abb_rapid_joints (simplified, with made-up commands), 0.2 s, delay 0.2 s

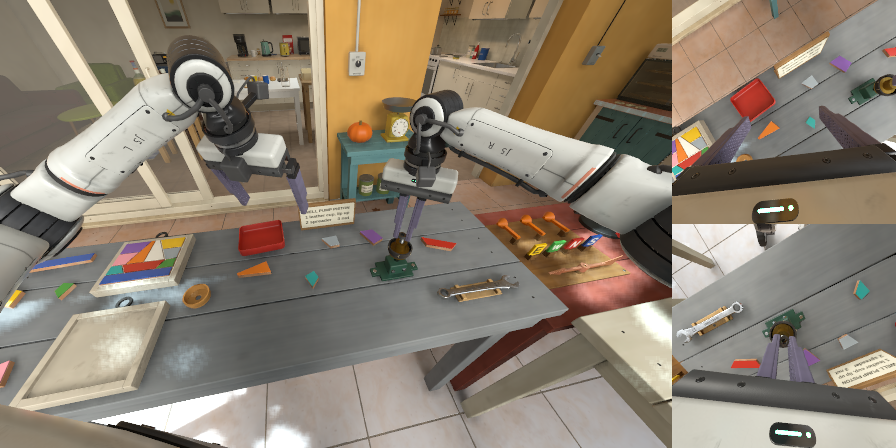R joints 92 10 -83 63 -92 97 -116, 554 -49 141, 0 0 -100, 19 98 0, 16. L joints 76 47 -52 110 -107 108 53, 503 240 218, 34 0 -94, 0 -100 0, 128. Torso joints 390. Base. Head 13 42. Camera 152 19 506, 73 17 -67, 23 -97 0
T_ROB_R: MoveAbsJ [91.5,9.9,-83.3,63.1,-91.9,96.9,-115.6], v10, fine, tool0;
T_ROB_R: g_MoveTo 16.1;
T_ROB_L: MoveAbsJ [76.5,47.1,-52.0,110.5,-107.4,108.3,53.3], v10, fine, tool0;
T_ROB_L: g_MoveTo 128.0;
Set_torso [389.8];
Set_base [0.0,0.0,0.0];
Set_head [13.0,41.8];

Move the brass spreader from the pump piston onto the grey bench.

T_ROB_R: MoveAbsJ [94.1,20.3,-82.0,75.1,-93.0,97.2,-107.5], v300, fine, tool0;
T_ROB_R: g_MoveTo 10.2;
T_ROB_L: MoveAbsJ [86.4,38.2,-65.2,105.0,-103.8,101.8,54.4], v300, fine, tool0;
T_ROB_L: g_MoveTo 68.7;
Set_torso [385.6];
Set_base [-0.2,0.0,0.0];
